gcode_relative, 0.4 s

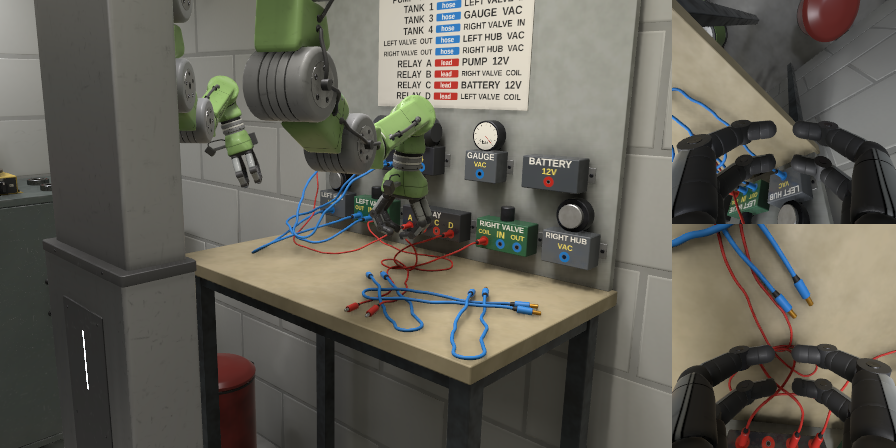R 492 -40 81, 1 11 -99, -29 95 10, 14, tips 19 -15 131, 18 15 130, -18 15 130, -18 -15 131. L 488 469 134, 23 -20 -95, 65 76 0, 14, tips 19 15 131, 18 -15 130, -18 -15 131, -18 15 130. Base. Camera -517 -888 395, 68 70 -21, 72 -70 0

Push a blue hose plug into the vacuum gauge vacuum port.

T1 G91 G1 X-42.1 Y-22.6 Z-20.8 A-0.7 B1.0 C32.6 S13.9
T2 G91 G1 X0.3 Y-0.1 Z-0.2 A0.0 B0.0 C0.0 S14.0
